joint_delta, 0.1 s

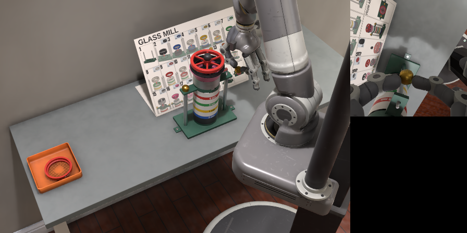R joints 5 18 -47 132 12 43 113, 313 -287 189, 1 0 -100, -97 24 -1, 16, tips 0 -24 158, 30 95 176, 0 15 160, -30 94 176. Torso joints 772. Base. Camera -72 879 1235, 33 -60 -73, -88 -47 -2

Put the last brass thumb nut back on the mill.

R434453464493420548559485t500505497i500500500m500492496r500500500 B500500500
